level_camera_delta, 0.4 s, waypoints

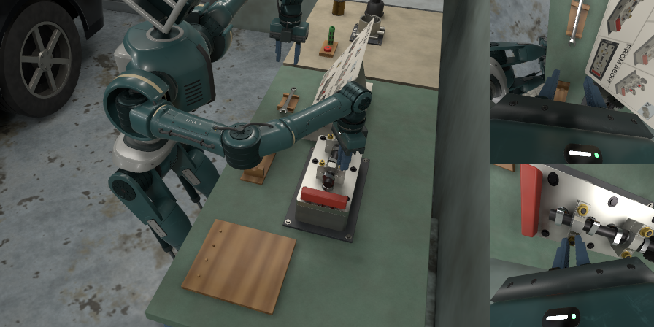R 259 831 943, 0 100 0, -20 0 98, 12. L 132 741 1343, -1 100 0, 95 1 -31, 47. Base. Camera 1823, 0 66 75, 100 0 0

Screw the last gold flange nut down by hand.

R500500500500563500488 L500500500 B500500500
